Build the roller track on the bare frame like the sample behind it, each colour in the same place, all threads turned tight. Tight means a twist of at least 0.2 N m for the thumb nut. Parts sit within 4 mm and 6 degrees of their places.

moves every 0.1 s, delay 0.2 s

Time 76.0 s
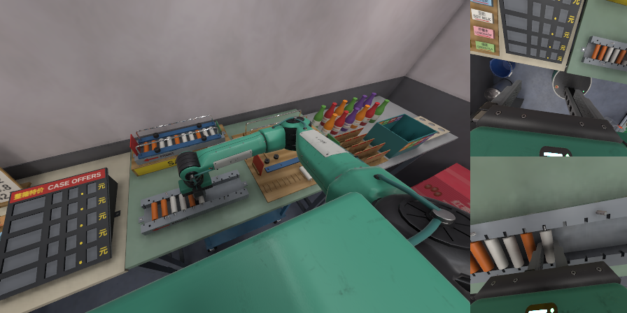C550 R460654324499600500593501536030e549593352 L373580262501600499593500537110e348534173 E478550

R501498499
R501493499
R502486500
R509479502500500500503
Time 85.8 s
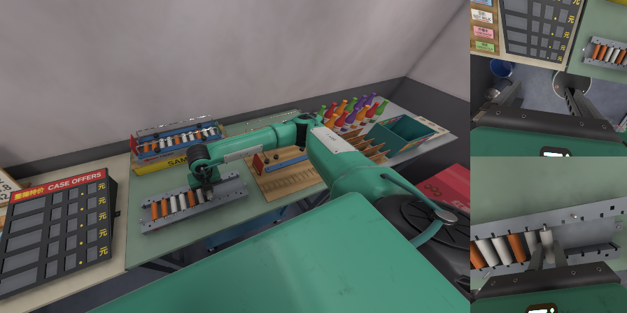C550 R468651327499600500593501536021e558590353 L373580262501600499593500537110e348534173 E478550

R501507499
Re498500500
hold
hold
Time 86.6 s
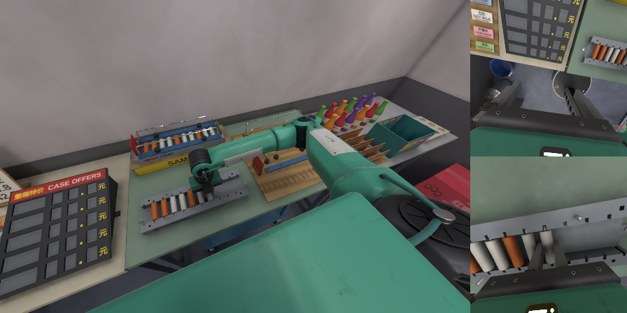C550 R468655327499600500593501536024e558591352 L373580262501600499593500537110e348534173 E478550

hold
R501496499
R502489499
R507482501501500500500
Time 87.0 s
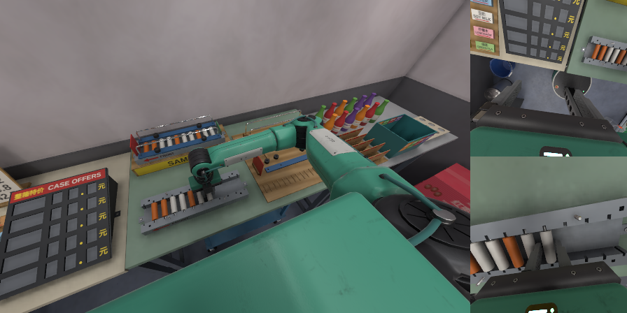C550 R468655327499600500593501536029e558591352 L373580262501600499593500537110e348534173 E478550

R515477504501500499503
R528478507500500499506
R543485512
R553491515
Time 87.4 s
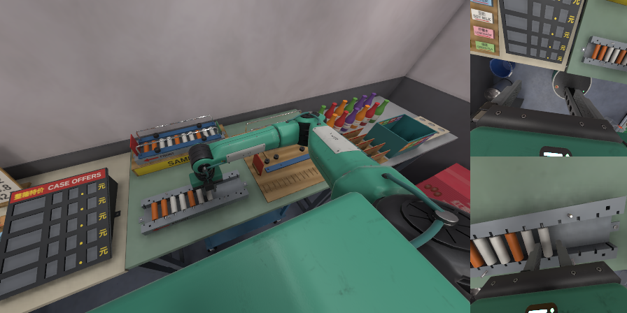C550 R472647328500600501593500536035e564586353 L373580262501600499593499537110e348534173 E478550

R556494516e559486489
R556495515e559484485
R556495515e558483481
R556496515
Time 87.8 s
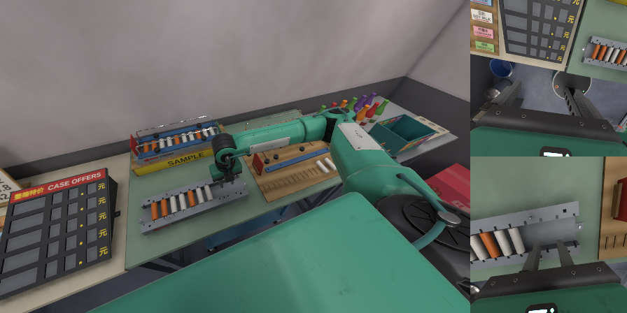C550 R493643334500600500593500536035e588581349 L373580262501600499593500537110e348534172 E478550

R555496516
R555496516
R556497516
R554498514
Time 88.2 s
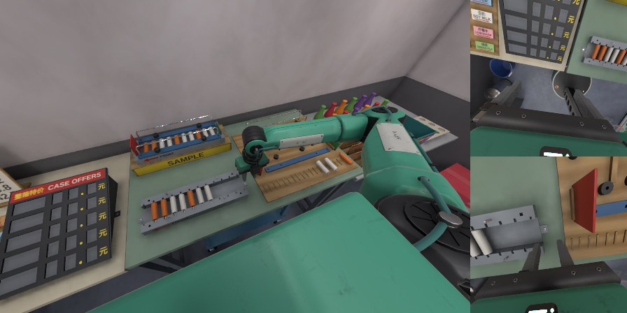C550 R517642341500600500593500536035e612574337 L373580262501600499593499537110e348534173 E478550

R551498514
R544498512
R533499509
R529500508
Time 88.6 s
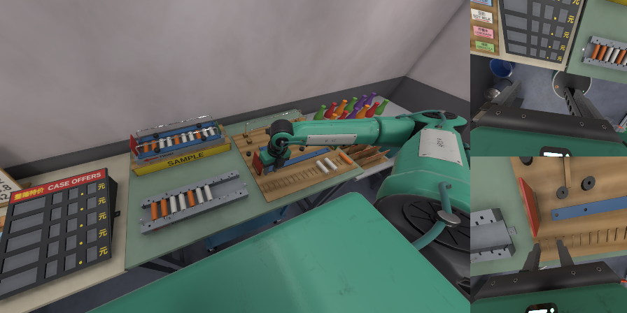C550 R539641348500600500593500536035e629569322 L373580262501600499593500537110e347534173 E478550

R534500510
R543500512
R550500513
R555500514
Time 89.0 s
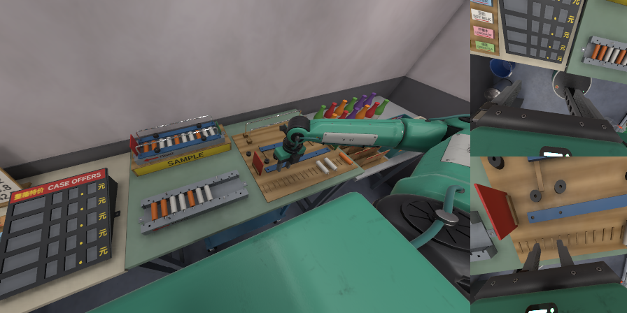C550 R553641352500600500593500536035e637565312 L373580262501600499593500537110e348534173 E478550

R555501515
R555502516
R555503516500500500500
R555503515
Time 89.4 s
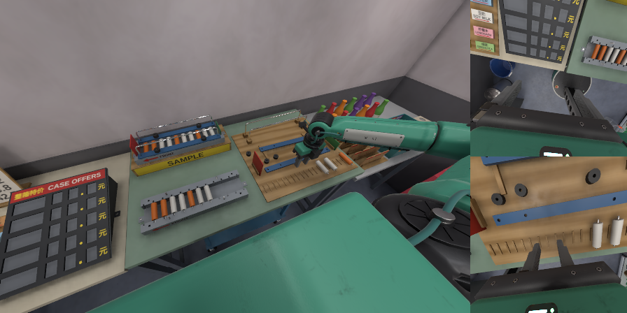C550 R575642358500600500593500536035e644559299 L373580262501600499593500537110e347534173 E478550

R555503515
R555504515e506497486
R555505515e505500490
R555505515
